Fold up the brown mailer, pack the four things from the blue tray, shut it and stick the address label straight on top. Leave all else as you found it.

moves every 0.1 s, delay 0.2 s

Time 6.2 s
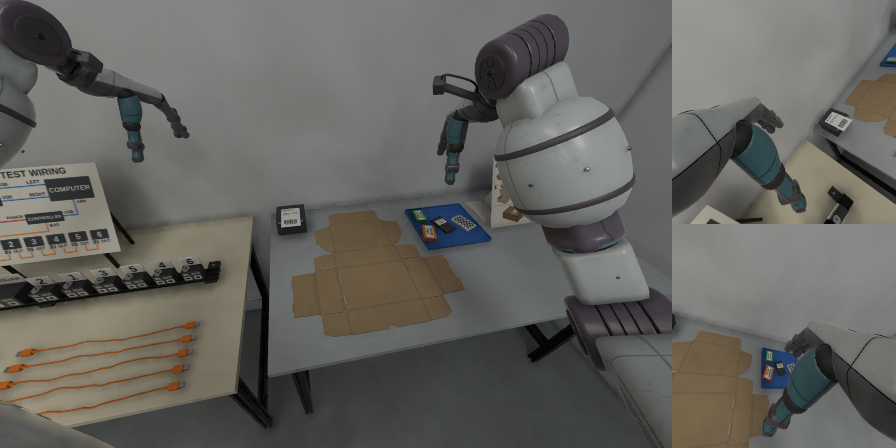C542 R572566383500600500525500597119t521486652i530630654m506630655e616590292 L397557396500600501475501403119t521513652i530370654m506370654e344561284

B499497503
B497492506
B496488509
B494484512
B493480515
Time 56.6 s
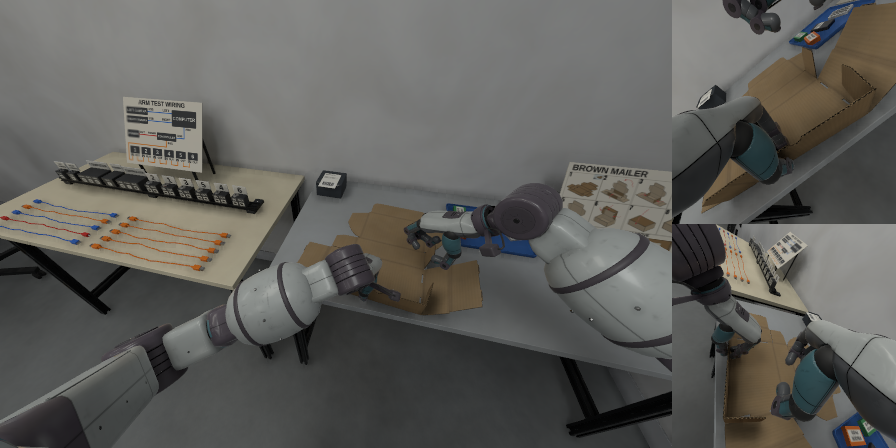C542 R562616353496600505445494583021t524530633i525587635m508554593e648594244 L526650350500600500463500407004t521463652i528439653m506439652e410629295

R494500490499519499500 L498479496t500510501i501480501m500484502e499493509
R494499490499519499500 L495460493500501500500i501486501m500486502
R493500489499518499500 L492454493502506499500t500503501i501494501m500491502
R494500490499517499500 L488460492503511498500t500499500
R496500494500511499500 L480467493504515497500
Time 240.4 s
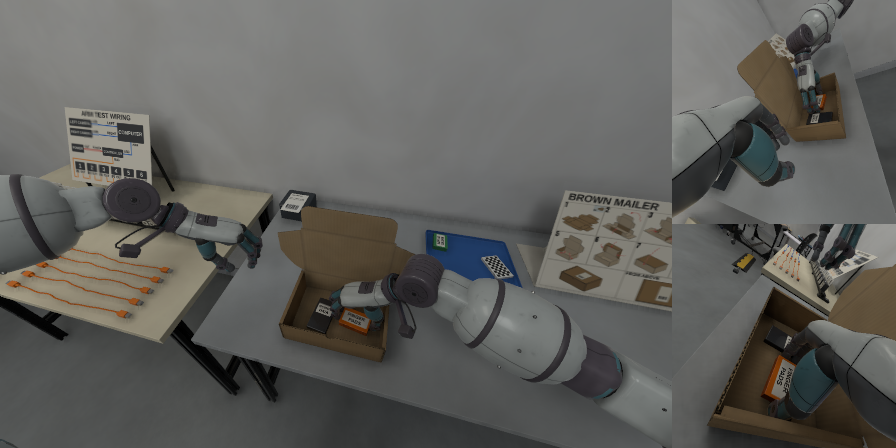C542 R518654330498600501409497540085t521504653i530610655m506610655e635603255 L444615348513599504404514474031t521468653i530416655m506415654e334539264

Rm500499500
Rm500498500
hold
Rt501499500
hold
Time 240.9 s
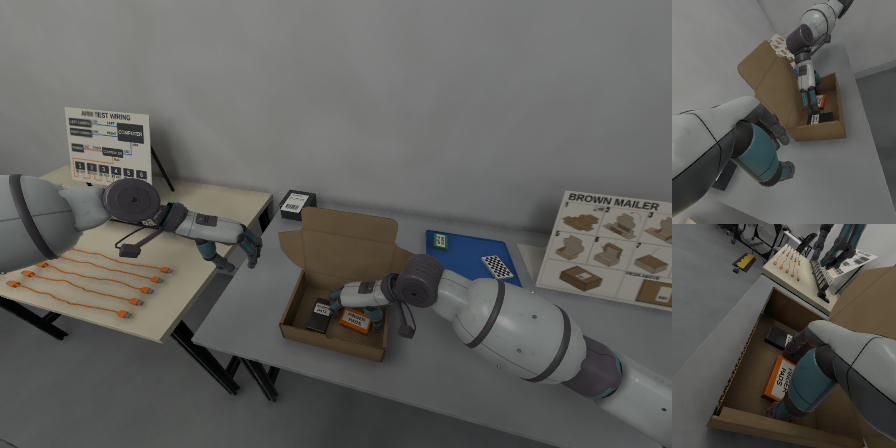C542 R518655330498600501409498540094t521498653i530614655m506613655e635603255 L444615348513599504404514474031t521468653i530416655m506415654e334539264

hold
R502490499t501500500e504493501
R502476499e506488504
R501458500t500501500e507483509
R501449499e507480511
R508446496t499501500
R519451492t499502500
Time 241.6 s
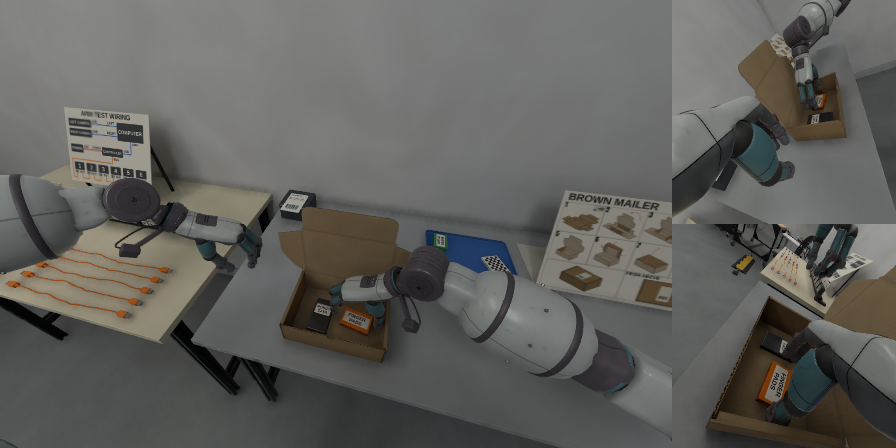C542 R518642330497600502409497541094t522499653i530613655m506613655e638597258 L444615348513599504404514474031t521468653i530416655m506415654e334539264

R534467486t499503500
R546481482499499500500t500501500i500499500m500498500
R553494478t500503500i500495500m500495500
R555499478499499499500t500506500i500492500m500492500
R556503481499499499500t500510500i500490500m500490500e529474451
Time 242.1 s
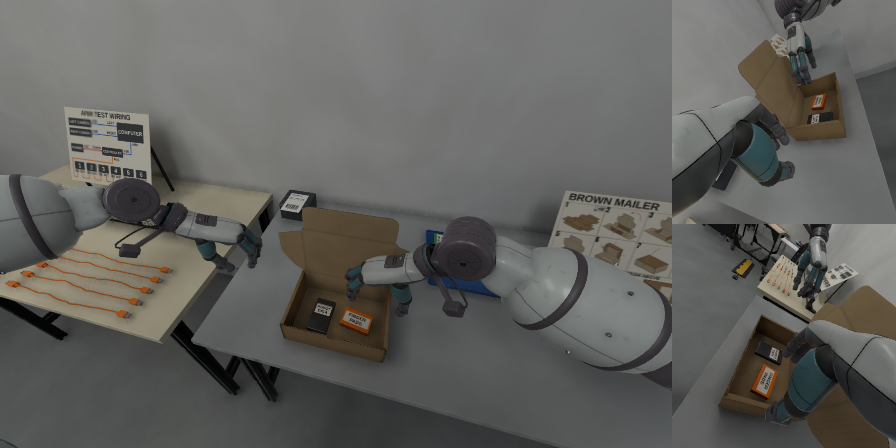C542 R536623322497600502408496540089t521502653i530612655m506611655e652585245 L444615348513599504404514474031t521468653i530416655m506415654e334539264

R556503487t500511500i500495500m500495500
R557503495499499500500t500509500i500495500m500495500
R558502503499498499500t500503500i500496500m500497500
R557501514t500503500
R553502523499499499500
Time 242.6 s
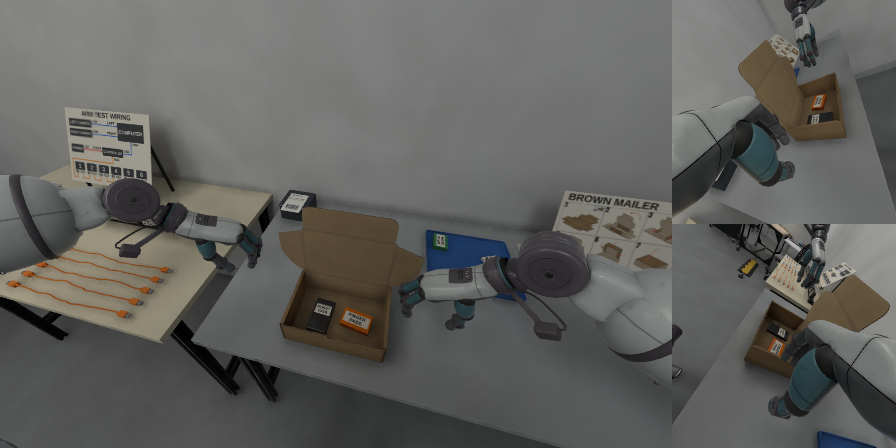C542 R563624316497600502408497538067t522514653i530602655m506601655e664573222 L444615348513599504404514474031t521468653i530416655m506415654e334539264

R548502532t500499500
R543502538499499499500t500501500i500499500m500499500e497500516
R535502545e493504528
R528502551500499499500e489508536
R520502554500499499500e484511543
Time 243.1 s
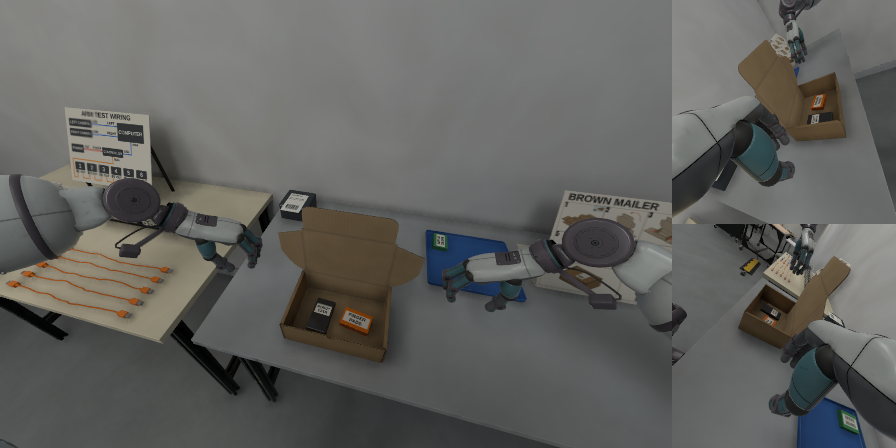C542 R589625331498600501407498536063t522515653i530599655m506599655e663572226 L444615348513599504404514474031t521468653i530416655m506415654e334539264

R514502557500499498500e481510547
R511502558500499498500e478508550
R511503558500499498500e476505550
R511503558e474502549
R510503557501499498500e472500550
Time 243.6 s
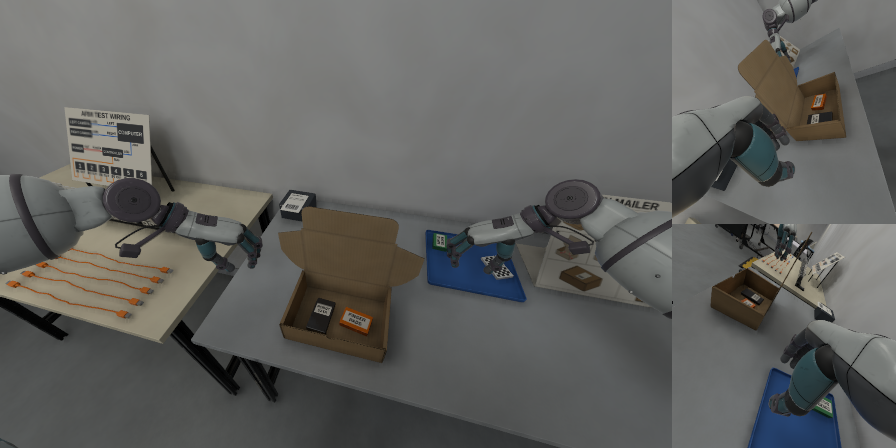C542 R599626362498600499406498534062t522516653i530599655m506599655e653576250 L444615348513599504404513474031t521468653i530416655m506415654e334539264

R510503557e469497551
R511503558501499498500e464494552
R511503558501499498500e459490554
R510506555e455487554
R507516544e457490546
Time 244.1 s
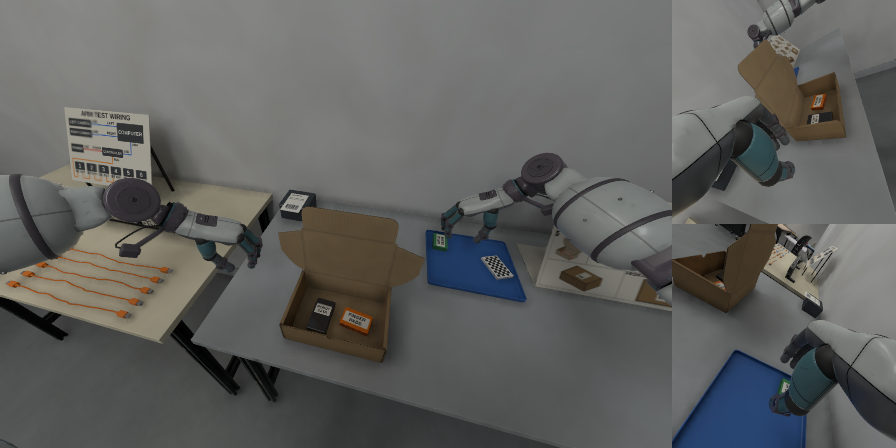C542 R606627392498600499405498532062t522516653i530599655m506599655e635574278 L444615348513599504404513474031t521468653i530416655m506415654e334539264

R505525531501500498500
R503521516
R501509506
hold
hold
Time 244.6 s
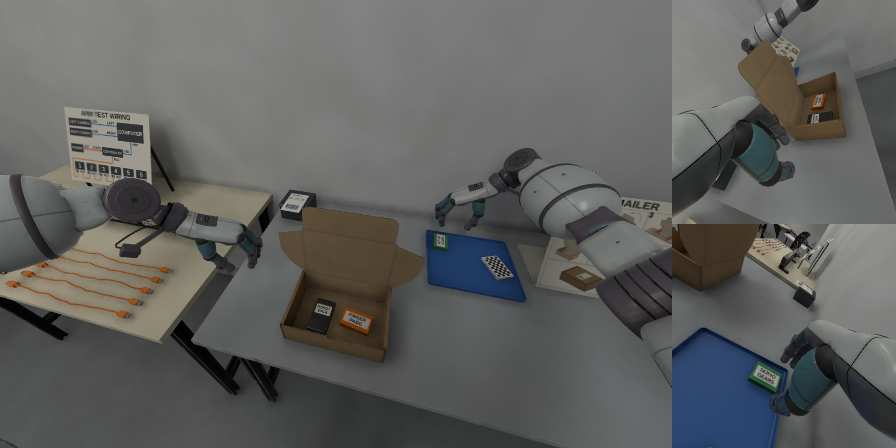C542 R609635406499600500405499531062t522516653i530599655m506599655e619572293 L444615348513599504404514474031t521468653i530416655m506415654e334539264

hold
hold
R500501501
R500501501
hold
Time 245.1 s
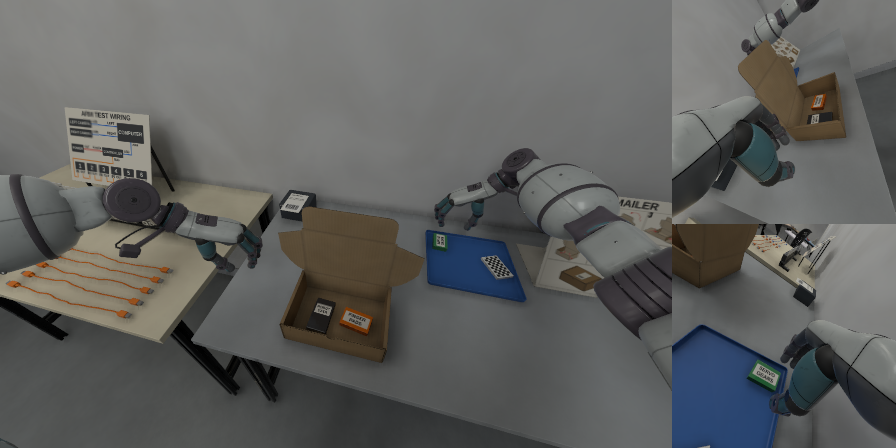C542 R608635406500600500405500531062t522516653i530599655m506599655e619572293 L444615348513599504404514474031t521468653i530416655m506415654e334539264

R499500500
hold
hold
R493509497500500501500
R486518495500500502500
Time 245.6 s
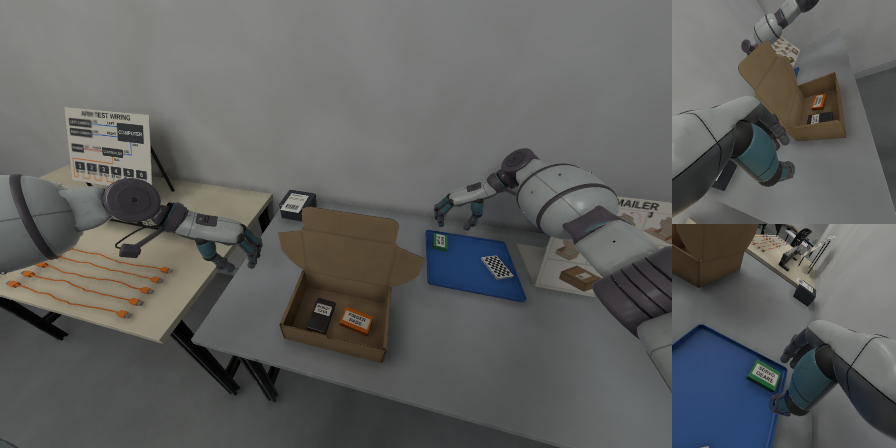C542 R608636406500600500405500531062t522516653i530599655m506599655e619572293 L444615348513599504404514474031t521468653i530416655m506415654e334539264

R483524493500499502500
R486522495501499502500
R491523496
R497522497
R501518498
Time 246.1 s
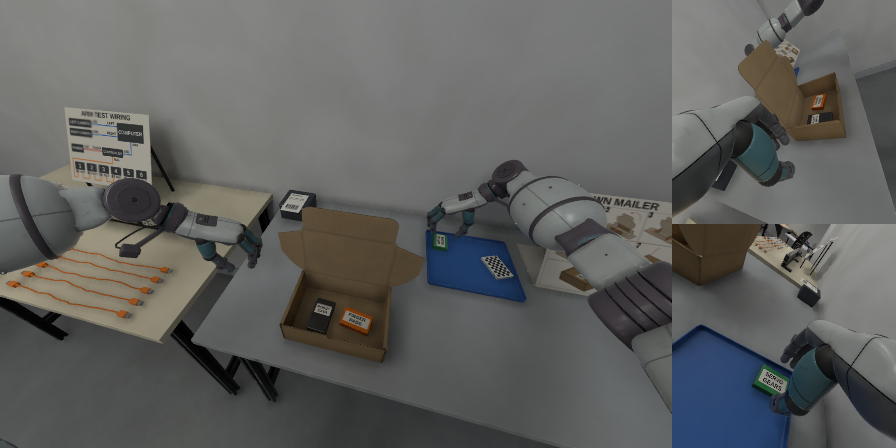C542 R602645404497600501405497530062t522516653i530599655m506599655e619579291 L444615348513599504404514474031t521468653i530416655m506415654e334539264

R504514498
R508508498
R510504497
R512503496
R510504496
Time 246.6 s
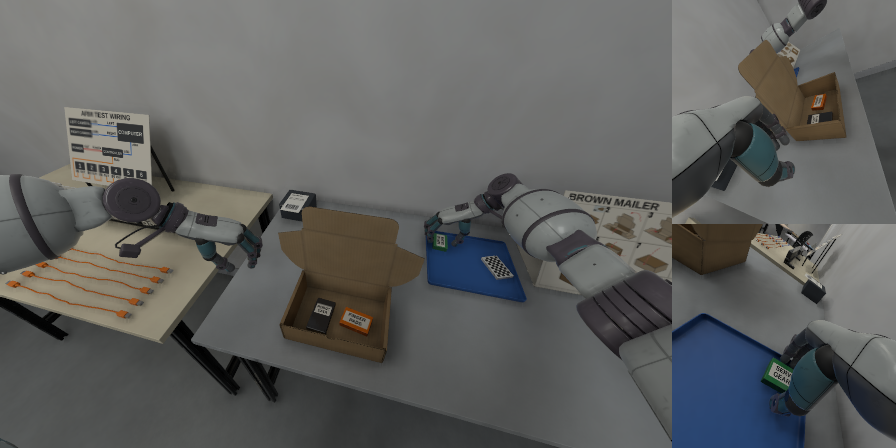C542 R603653403497600501405497530062t522516653i530599655m506599655e618582290 L444615348513599504404514474031t521468653i530416655m506415654e334539264

R504505499
R497505502
R496505502
Rt499502500
R499505500t499505500i500496500m500496500
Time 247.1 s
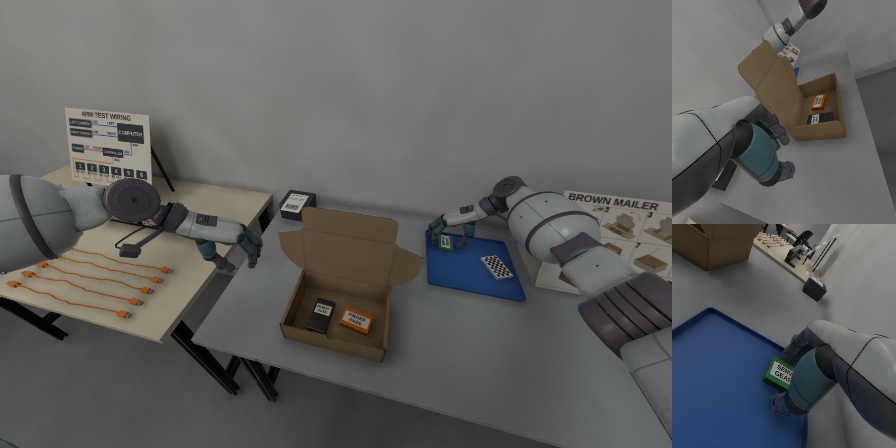C542 R606654402497600501405497530064t522514653i530599655m506599655e617582291 L444615348513599504404514474031t521468653i530416655m506415654e334539265

Rt499508500i500493500m500493500
Rt499512500i500490500m500490500
Rt499512500i500489500m500489500
Rt500512500i500494500m500495500
Rt500512500i500494500m500495500
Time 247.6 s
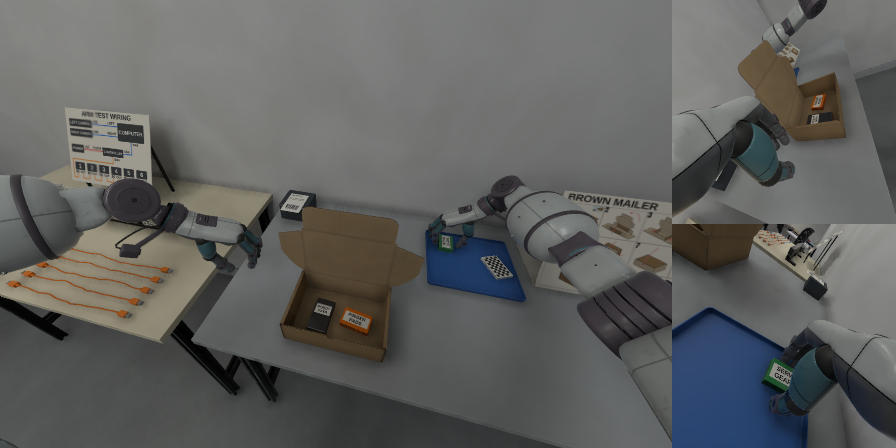C542 R606654402498600500405498531052t521518654i530590655m506591655e617582291 L444615348513599504404514474031t521468653i530416655m506415654e334539265

Rt500503499i500498499m500499499
Rt500508499i500494499m500497499
Rt501513497i500491497m500496498
Rt501516498i500491498m500496499
Rt501517497i500491498m500495499
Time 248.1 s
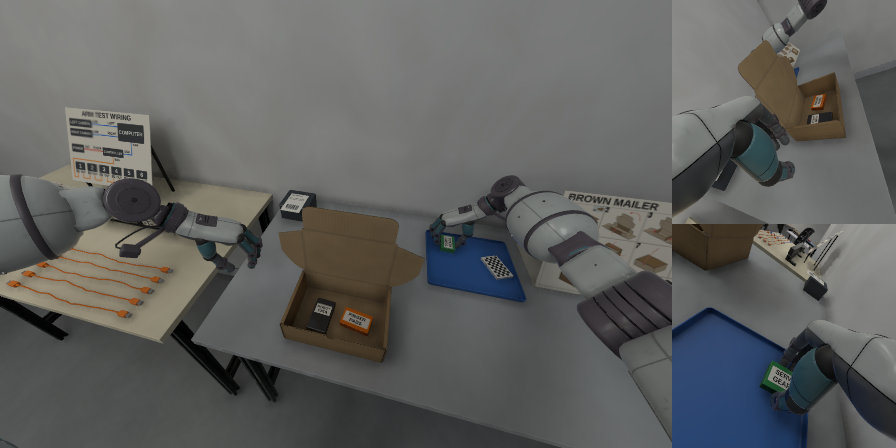C542 R606654402498600500405498531044t521520654i530584654m506585654e617582291 L444615348513599504404514474031t521468653i530416655m506415654e334539265

hold
hold
hold
R499501500e503498499
R499496500
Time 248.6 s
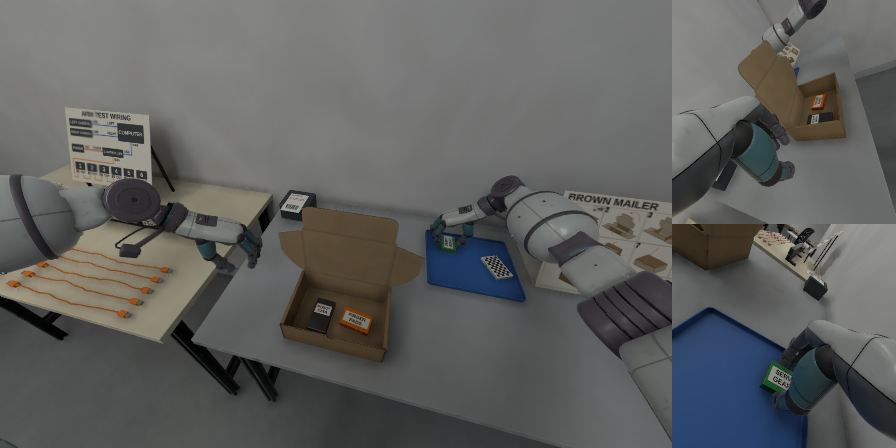C542 R606654402498600500405498530043t521520653i530584654m506585654e617582291 L444615348513599504404514474031t521468653i530416655m506415654e334539265

R499491501
R499485501
R500478500
R500471499
R500460496
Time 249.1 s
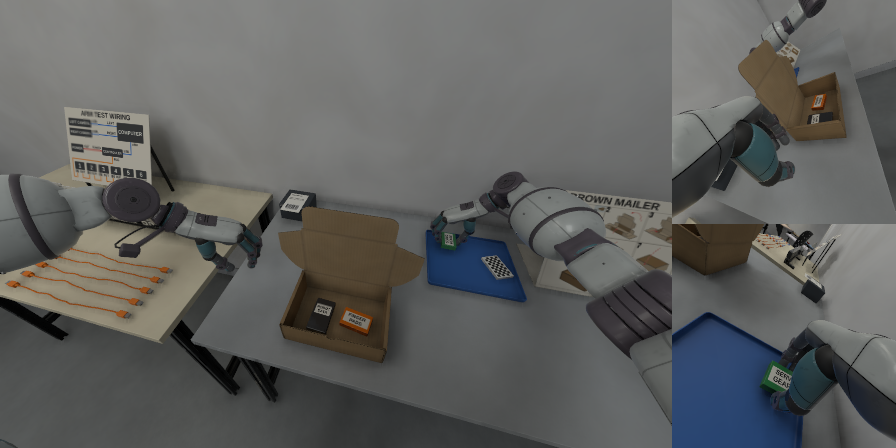C542 R605648402497600501405497530043t521521653i530584654m506585654e620579289 L444615348513599504404514474031t521468653i530416655m506415654e334539264

R498454491
R495460475e535493471
R492474458500501501500e543500457
R491488446e543506449
R490493444e537507448
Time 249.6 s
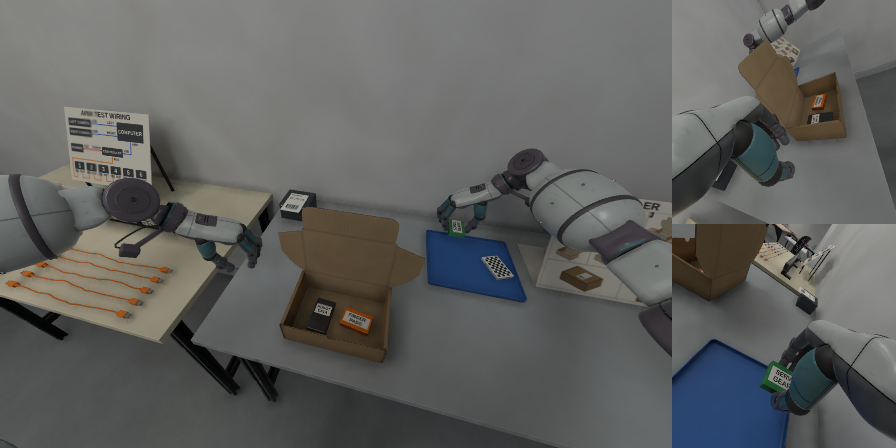C542 R603628390498600502405498531043t521521653i530584654m506585654e636576277 L444615348513599504404514474031t521468653i530416655m506415654e334539264

R488498443499501501500e533506450
R488498444e530503451
R488498444499501501500e527500452
R489498444499501502500e524497453
R489498443499501502500e522494453
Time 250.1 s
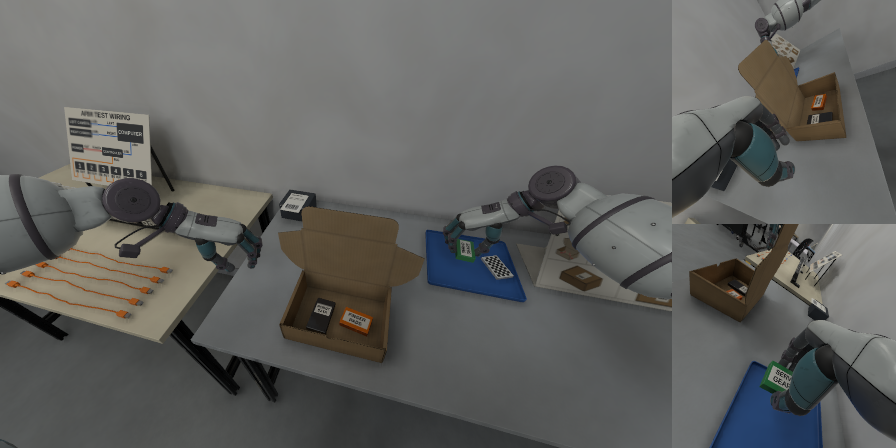C542 R597626363498600502406498533043t521521653i530584654m506585654e653577250 L444615348513599504404514474031t521468653i530416655m506415654e334539264

R488498444e520492453
R484498446499501501500e516492458
R479498448e514490462
R471499451499501501500e510491469
R465499457499501501500e507494477
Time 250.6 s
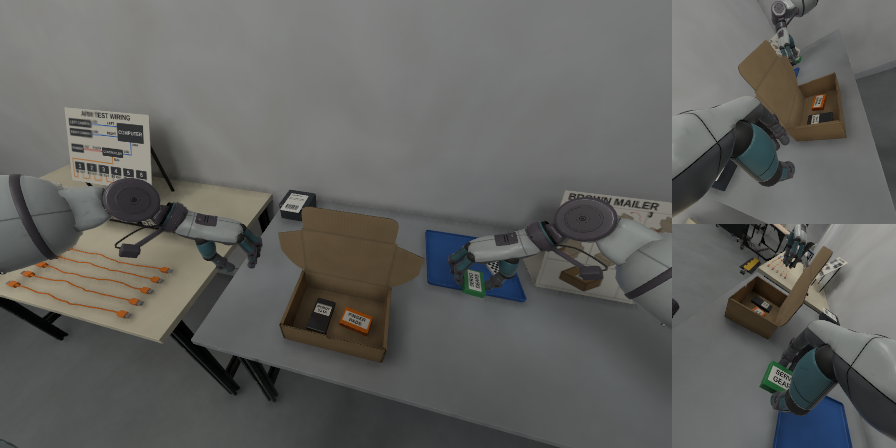C542 R589625335498600502406497535043t521521653i530584654m506585654e662573227 L444615348513599504404514474031t521468653i530416655m506415654e334539264

R457500464499501501500e502499489
R452501471
R448500480500501501500
R446500488
R445499497500501501500
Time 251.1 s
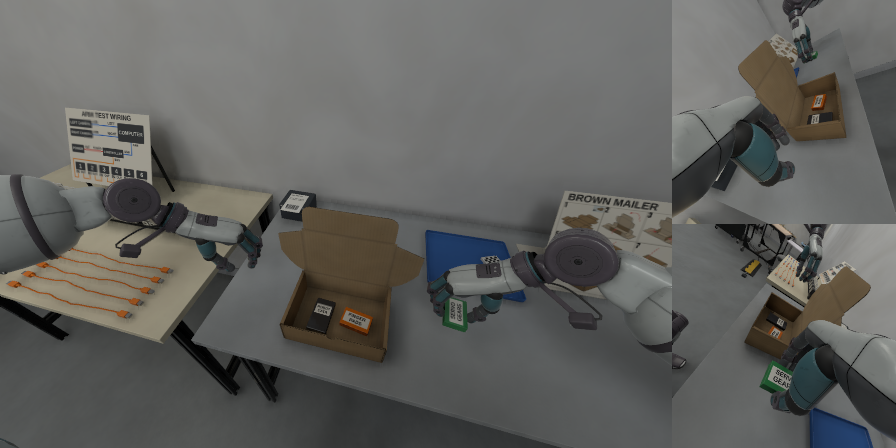C542 R566625317498600502407497537043t521521653i530584654m506585654e663574223 L444615348513599504404514474031t521468653i530416655m506415654e334540265

R444500505e481521541
R445500512499501500500
R446499517500501500500
R446499518
R447499518501501501500
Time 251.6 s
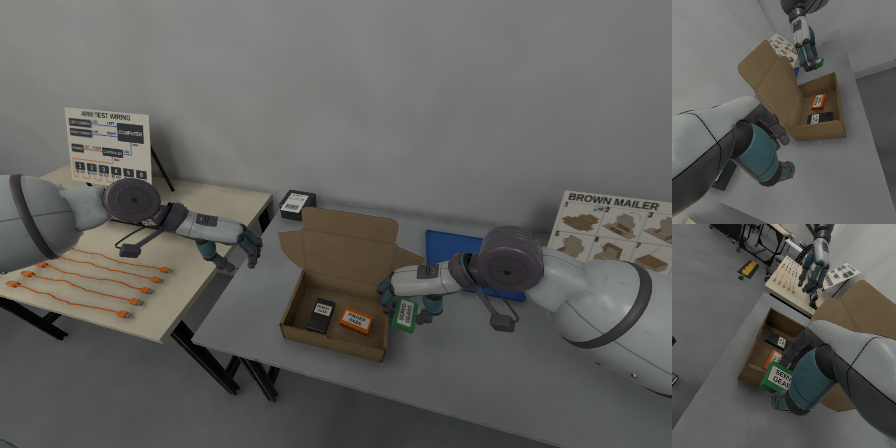C542 R537625321498600501408498539043t521521653i530584654m506585654e652585245 L444615348513599504404513474031t521468653i530416655m506415654e334539264

R447499518
R447500518501501500500e462514544
R447501519501501500500e460512543
R448504518e459511538
R459512514
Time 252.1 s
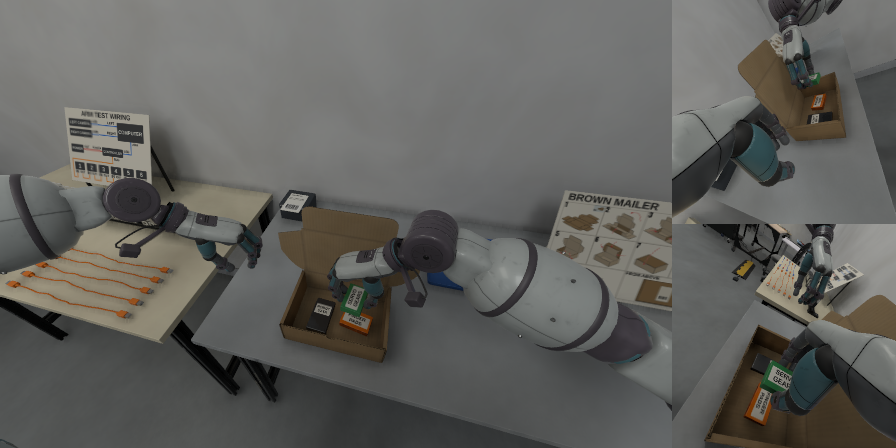C542 R509625331498600501409497540043t521521653i530584654m506585654e632593269 L444615348513599504404513474031t521468653i530416655m506415654e334539264

R473519509
R488516504
R497507501
hold
hold
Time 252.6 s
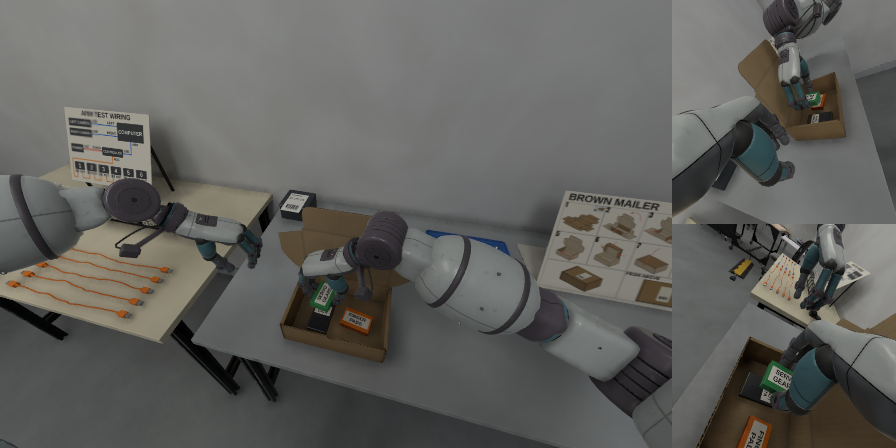C542 R496631335497600501409497540043t521521653i530584654m506585654e621599276 L444615348513599504404514474031t521468653i530416655m506415654e334539264

hold
hold
R501499500
hold
hold
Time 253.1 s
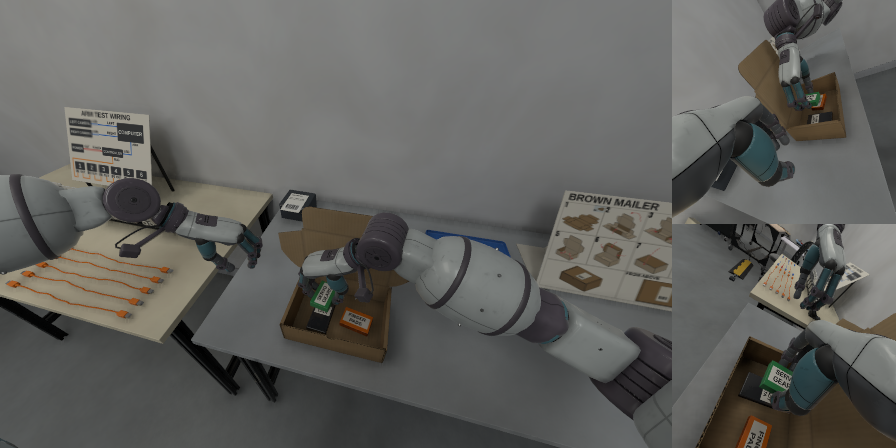C542 R496631335497600502409497540043t521521653i530584654m506585654e622599276 L444615348513599504404514474031t521468653i530416655m506415654e334539264

hold
R500515498
R501531497
R501539497t502516498i499491498m501495498
R500536498
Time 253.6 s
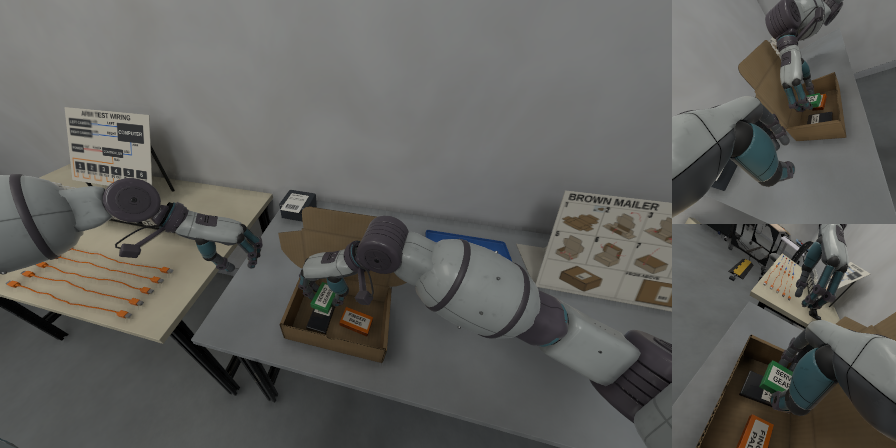C542 R496637335497600501409497540043t521521653i530584654m506585654e622601274 L444615348513599504404514474031t521468653i530416655m506415654e334539264

R500531499
R500524499t501512499i500493499m500496499
R500513500t500504500i500497500m500499500
Rt500499500i500500499m500501500
Ri500501500
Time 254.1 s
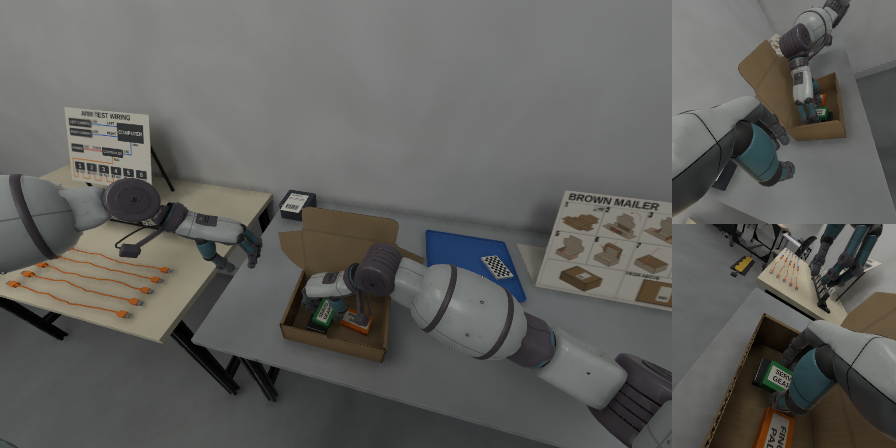C542 R496651334497600501409497540044t522521653i530585655m506585654e621607269 L444615348513599504404514474031t521468653i530416655m506415654e334539264

Rt500499500m500501500
Ri500501500m500501500
Rt500497500i500503500m500503500
Rt500494500i500510500m500509500
Ri500510500m500509500
Rt500497500m500507500
Rt500501500
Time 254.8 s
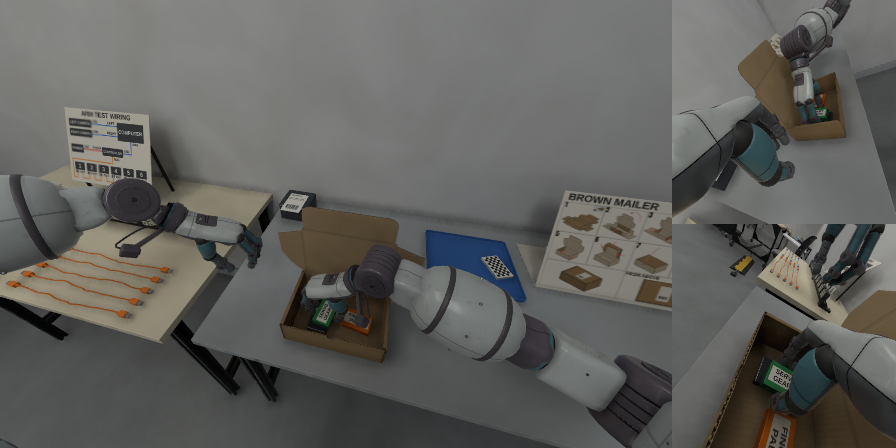C542 R496651334497600502409497540056t522515653i530593655m506592654e621608269 L444615348513599504404514474031t521468653i530416655m506415654e334539264

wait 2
Rt500502500
Rt500502500
Rt500503500
hold
R500498500
R500488500
R500475500
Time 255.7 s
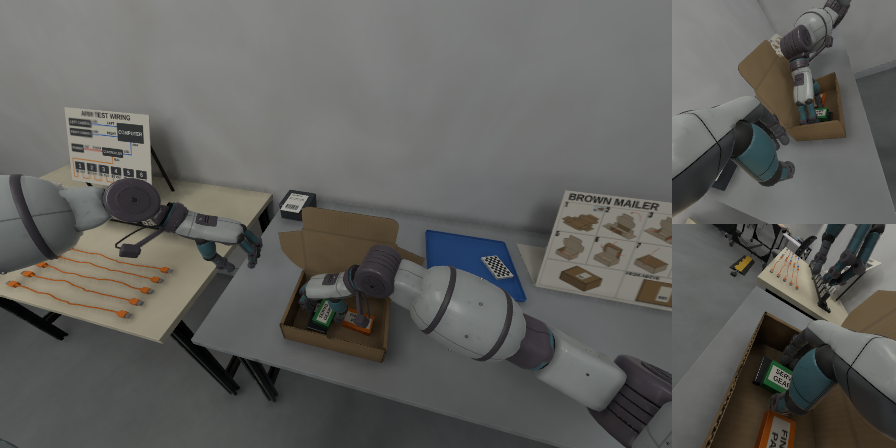C542 R496651334497600502409497540058t522518653i530597655m506597655e621607269 L444615348513599504404514474031t521468653i530416655m506415654e334539264

R501460502e504481514
R501451502e504477517
R501448503e503476518
R501454502499500500500
R501472501
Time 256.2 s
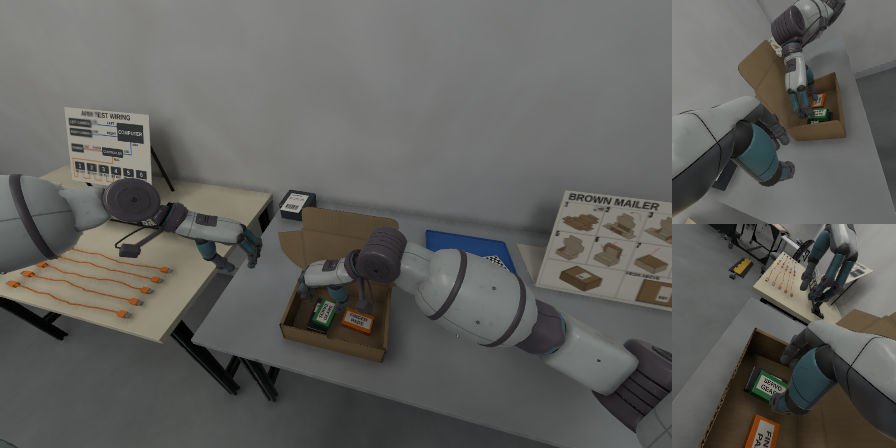C542 R497630335497600502409496540058t522518653i530597655m506597655e622598276 L444615348513599504404514474031t521468653i530416655m506415654e334539264

R500490500
hold
hold
hold
Rt500497501i499505501m500494498
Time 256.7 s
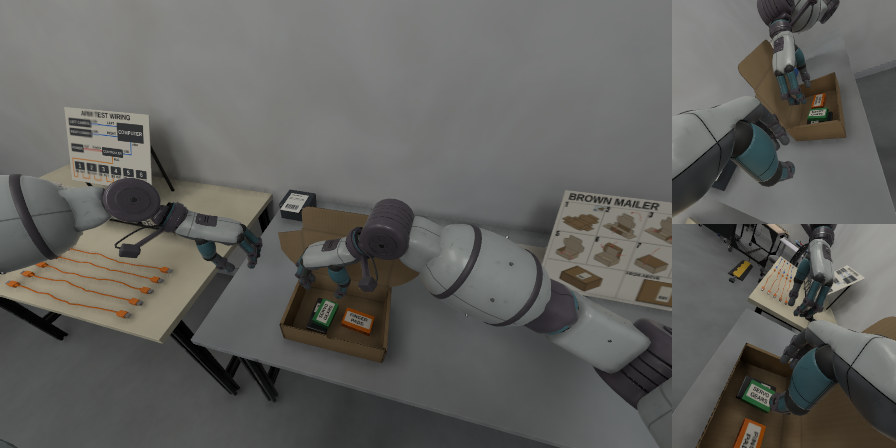C542 R497623335497600501409497541058t522518653i530597655m506597655e622595278 L444615348513599504404514474031t521468653i530416655m506415654e334539264

Rt499487502i496515502m500475485
Rt500477500i494525500m501465466
Rt500474497i493524497m502468450
Rt500481497i495516496m502482461
hold
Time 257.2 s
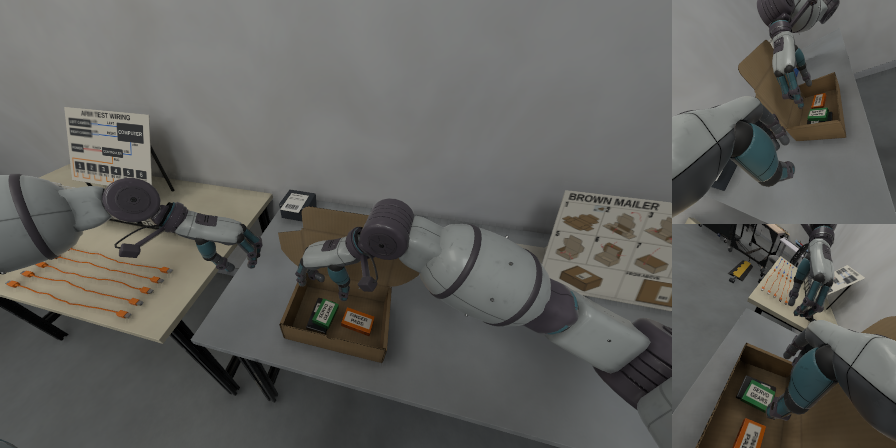C542 R497623335497600501409497541077t521493653i523625654m507557609e622595278 L444615348513599504404514474031t521468653i530416655m506415654e334539264

Rm501497491
Ri500501500m500500494
Rm500501495
R504500499t500501500i500492502
R522501492t500505501i500488502
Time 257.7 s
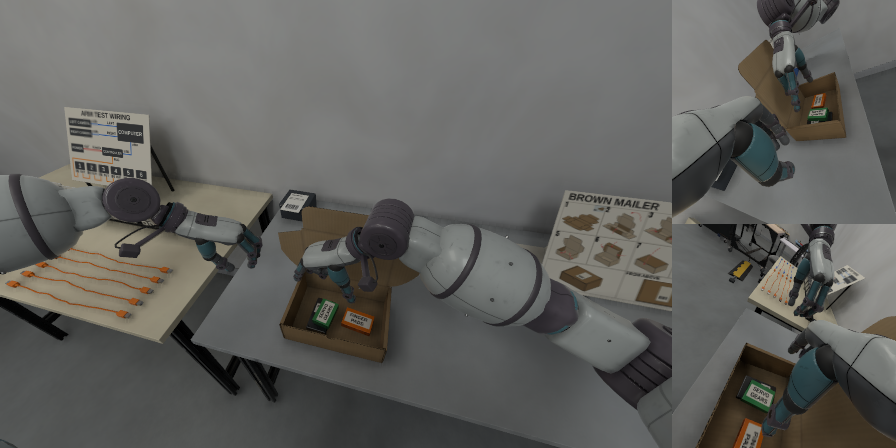C542 R497623335497600501409497541085t521486652i521630653m508554594e622595278 L444615348513599504404514474031t521468653i530416655m506415654e334539264

R543501485t500508501i500490501
R555501482t500509501i500492500
R555501481500502500500t500510500i500492500
R552502482499511500500t500510500i500491500e540487453
R549502483499521500500t500511500i500490499
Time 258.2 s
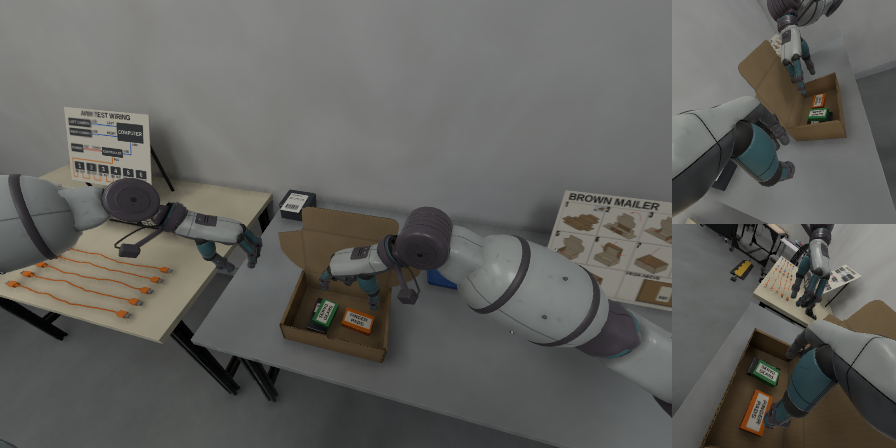C542 R517623328497600502409496542066t521498653i521613655m508554593e638592262 L444615348513599504404514474031t521468653i530416655m506415654e334539264

R549501483499527500500t500510500i500490493
R549501482499529499500t500510497i500495496
R549501484499530499500t501510490i501496492
R549502486499529500500t501504498i500496498
R550502492499529500500t500497503i500499498
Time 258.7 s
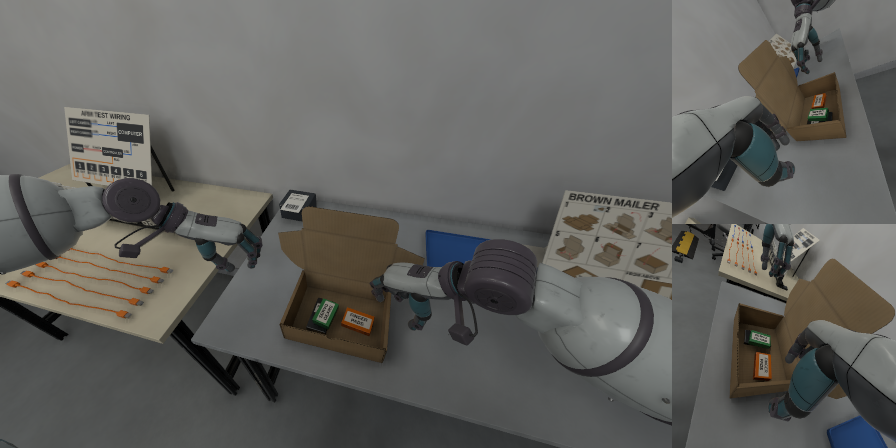C542 R543624319497600502438497578042t522515650i522600649m508554593e655586234 L444615348513599504404514474031t521468653i530416655m506415654e334539264

R550502499499529499500t499498500i500500498e514484466
R549502509499529499500t500503494e509488478
R547502518500529499500t501505494i500499500e504494489
R544502527500529499500t500505500i501495499m500500499
R541503532499529499500t500499501i500500499m500500501
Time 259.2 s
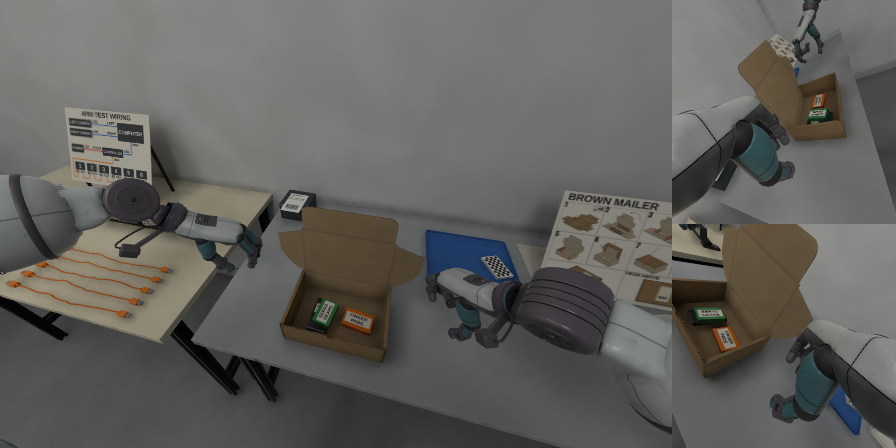C542 R569625320497600502486498599038t522518646i522598645m508554593e662580217 L444615348513599504404514474031t521468653i530416655m506415654e334539264

R540503534499529499500t500499498m500500501
R539503534499529498500t500498497i499503500
R539502534500529498500t500500497
R538502534500529499500e488512526
R539502535499529499500m500500499e487510529
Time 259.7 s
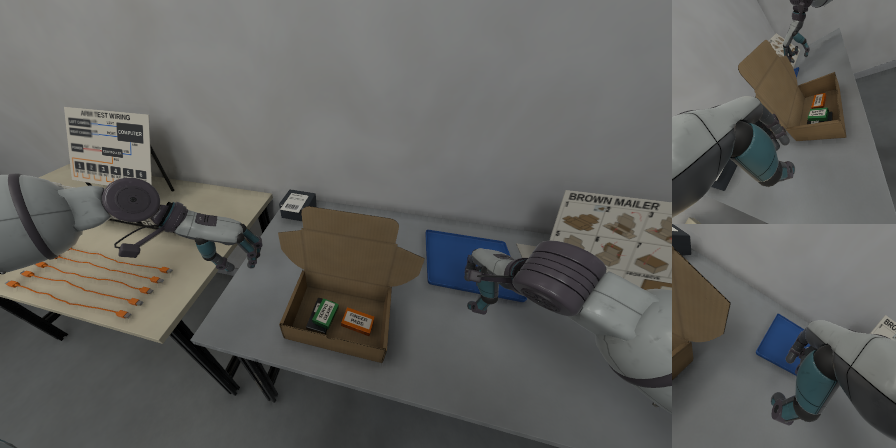C542 R591626336498600501538499593038t522517644i522598644m508554593e659585224 L444615348513599504404514474031t521468653i530416655m506415654e334539264

R539502536499530498500e485511532
R538503535499530498500e483512533
R538502535500529498500e482511534
R539502535499529499500e482509535
R539503535499529499500e480507538
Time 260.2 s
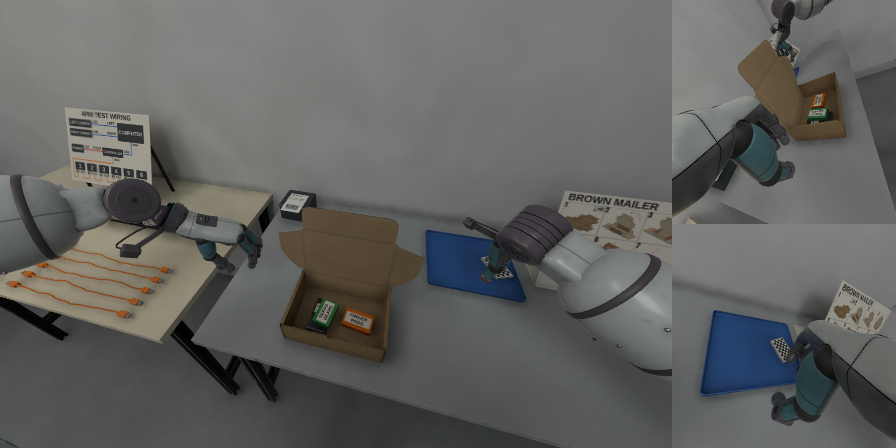C542 R612627353499600501580500560038t522518643i522598644m508554593e651591239 L444615348513599504404514474031t521468653i530416655m506415654e334539264

R538504535499529498500e478505539
R536506534499527498500e477503538
R529517527500519499500e481504527
R520525519500510499500
R510520509
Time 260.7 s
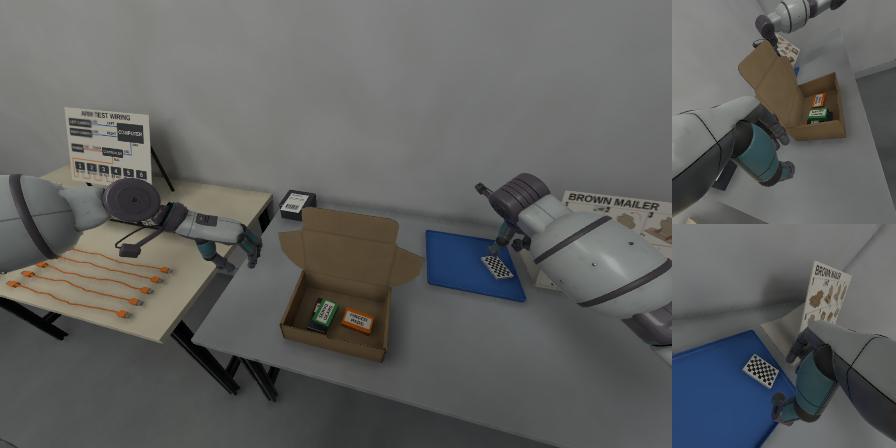C542 R632631370498600500599501517038t522518643i522598644m508554593e642593256 L444615348513599504404514474031t521468653i530416655m506415654e334539264

R502507504
hold
hold
hold
hold
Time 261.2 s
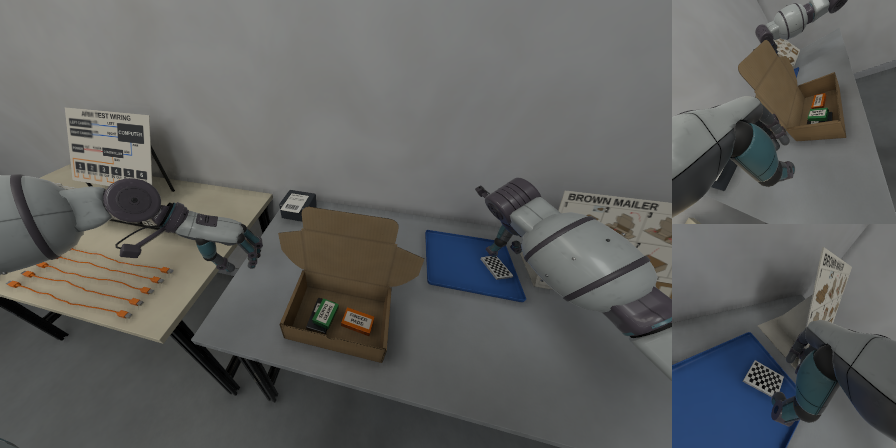C542 R635635372500600500599500514038t522518643i522598644m508554593e640595258 L444615348513599504404514474031t521468653i530416655m506415654e334539264

R503513504500500499500
R506525507
R507532508500500499500
R507531508501500498500
R506532507e495507502
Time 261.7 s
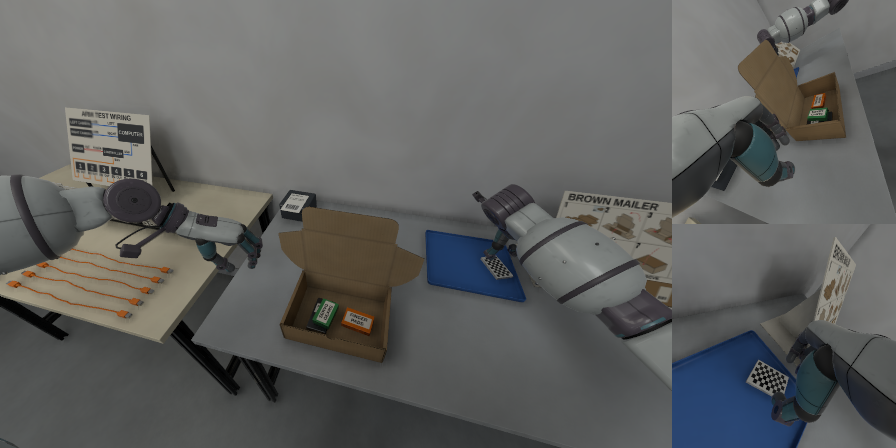C542 R637644374501600500599499514038t522518643i522598644m508554593e637597259 L444615348513599504404514474031t521468653i530416655m506415654e334539264

R505531506
R503528503
R500524501
R500515500
hold
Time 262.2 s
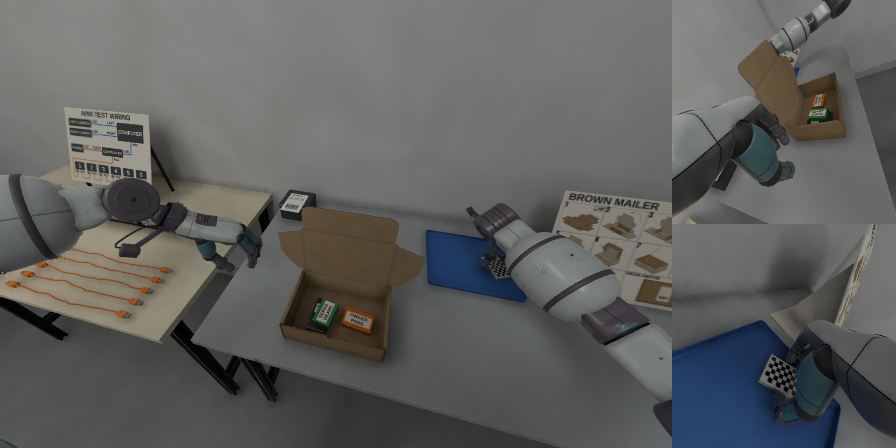C542 R639657377501600501599499514037t521519642i522598644m508554593e635601260 L444615348513599504404514474031t521468653i530416655m506415654e335539265

Rt501497502
Rt502497502i500500501
Rt502497502i500500501
R501512499t502497502
R501510499
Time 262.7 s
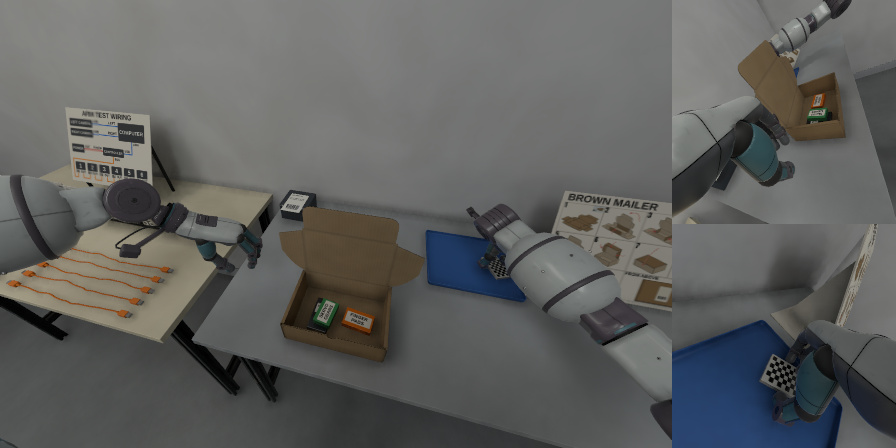C542 R639657378501600501599499514037t521519642i523597644m508554593e635601260 L444615348513599504404514474031t521468653i530416655m506415654e335539265

Rt502497503
R500509499
hold
R500510499i499501500
Rt502500498i500499498
Rt502504492i502495492
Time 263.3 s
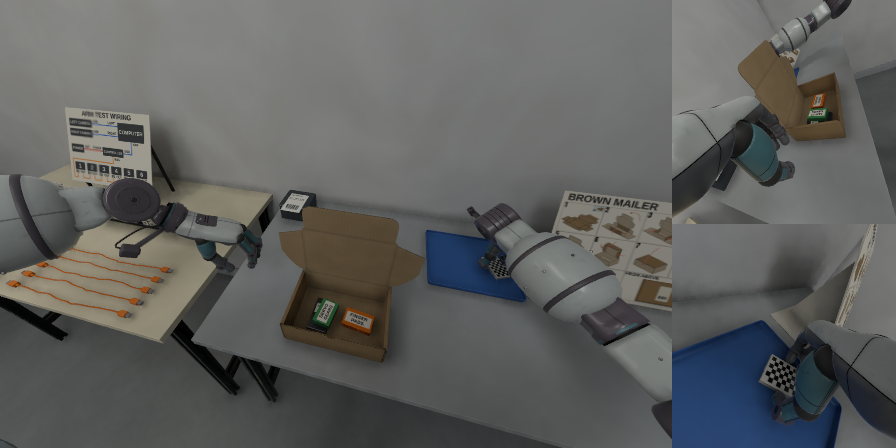C542 R639656377501600501599499514037t522519643i522598645m508554593e635601260 L444615348513599504404514474031t521468653i530416655m506415654e335539265

Rt502505491i502495492
Rt501505493i501496493
Rt500501502i500498501
Rt499505503i500493502m500500497
Rt500510502i501488500m500499496
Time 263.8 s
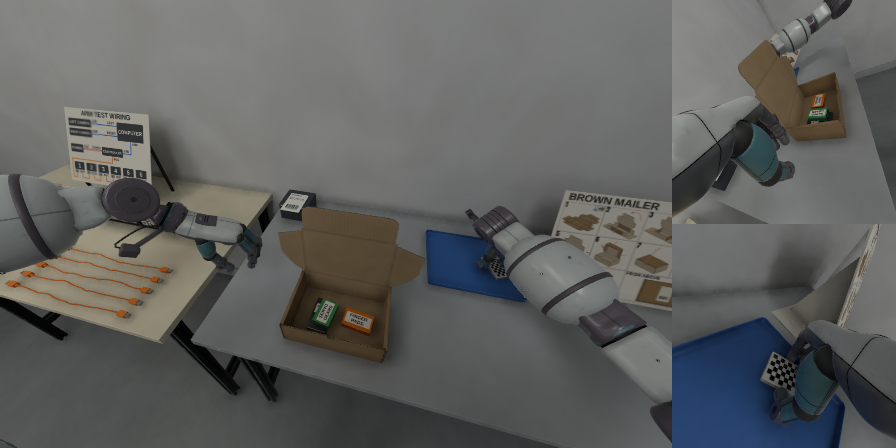C542 R639658377502600501599498514032t524522635i524595637m508554593e634601259 L444615348513599504404514474031t521468653i530416655m506415654e334539264

Rt500512500i502486498m500500496
Rt500513497i502487496m500500496
Rm500500496
Rm500500496
Rm500500496
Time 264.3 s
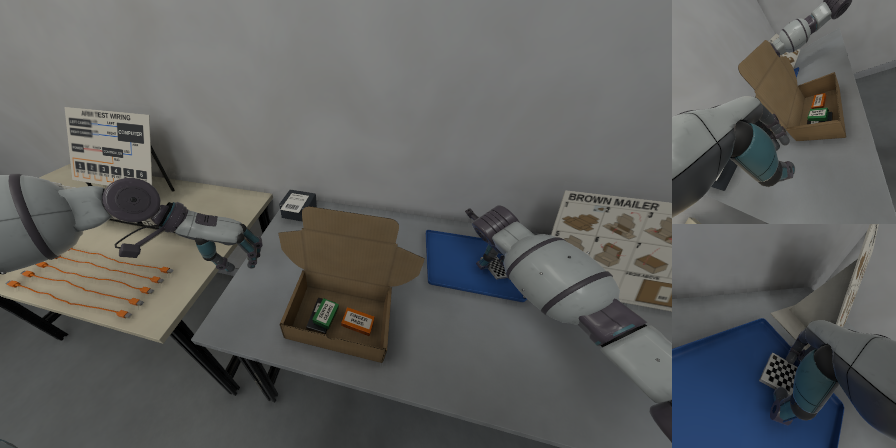C542 R639658377502600501599498514030t524523637i524593639m508554586e634601259 L444615348513599504404514474031t521468653i530416655m506415654e334539264

hold
Rm500500496
R500499499
R500495499
R501490500t501512497m500502498
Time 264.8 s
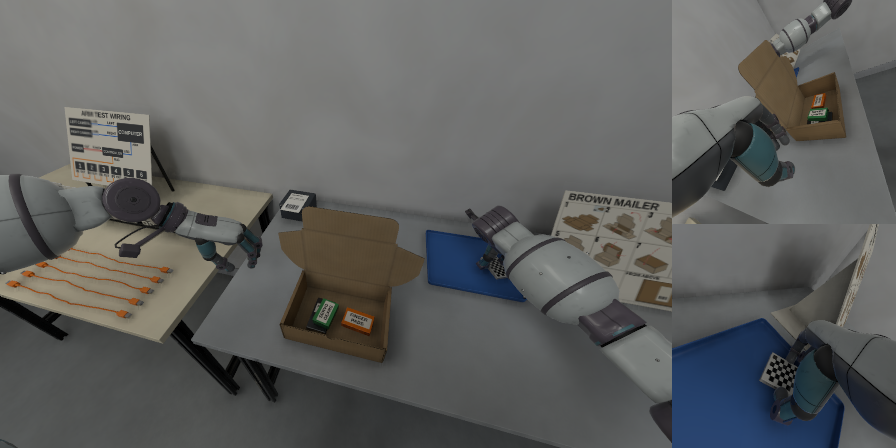C542 R639658377502600501599498514030t523523637i524593639m509554580e634601259 L444615348513599504404514474031t521468653i530416655m506415654e334539264

R501486500
R500482500
R499480500e505490502
R500485500
hold
